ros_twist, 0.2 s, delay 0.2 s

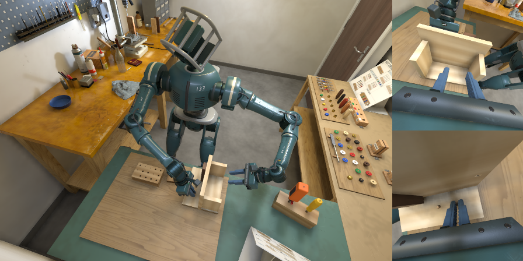R 496 146 52, -1 43 -90, 100 4 1, 6. L 415 310 159, 3 -82 -57, -100 -3 0, 40. Base. Camera 905 227 978, -66 -14 -74, -27 96 5

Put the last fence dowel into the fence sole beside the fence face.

right_twist: {linear: {x: 0.001, y: 0.004, z: -0.006}, angular: {x: 0.00, y: 0.00, z: 0.00}}
right_gripper: {position: 0.000}
left_twist: {linear: {x: 0.000, y: 0.000, z: 0.000}, angular: {x: 0.00, y: 0.00, z: 0.00}}
left_gripper: {position: 0.040}
cmd_vel: {linear: {x: 0.000, y: 0.000}, angular: {z: 0.00}}
